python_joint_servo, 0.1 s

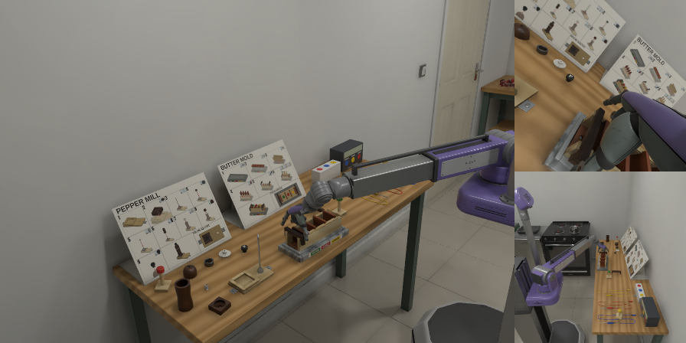R joints -60 87 308 -36 -74 73, 559 687 964, 2 0 -100, 99 -12 2, 71, tips 23 -14 121, 22 114 114, 6 30 89, -8 31 78, -18 32 71. Torso joints 699. Base. Camera -353 1833 1865, 63 -66 -40, -74 -67 -5
arm.servo_j([-1.050, 1.527, 0.308, -0.632, -1.288, 1.280])
arm.gripper.move(0.071)
arm.move_thumb(0.023, -0.014, 0.121)
arm.move_index(0.022, 0.114, 0.114)
arm.move_middle(0.006, 0.030, 0.089)
arm.move_ring(-0.008, 0.031, 0.078)
arm.move_little(-0.018, 0.032, 0.071)
torso.move(0.699)
base.move(0.000, 0.000, 0.000)

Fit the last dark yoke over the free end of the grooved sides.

arm.servo_j([-1.042, 1.561, 0.302, -0.625, -1.311, 1.254])
arm.move_index(0.022, 0.115, 0.114)
arm.move_ring(-0.008, 0.031, 0.077)
